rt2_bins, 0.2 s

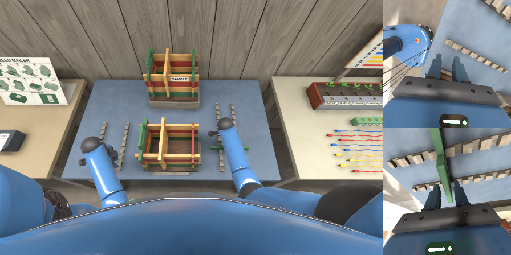R 460 -218 83, -1 -31 -95, 100 -1 0, 33. L 346 385 117, 0 0 -100, 96 27 0, 29. Base. Head 0 62. Camera 95 0 967, 47 0 -88, 0 -100 0

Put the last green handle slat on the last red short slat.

0 129 129 125 128 128 128 165 128 128 128 128 128 128 177 128 128 128 128 128
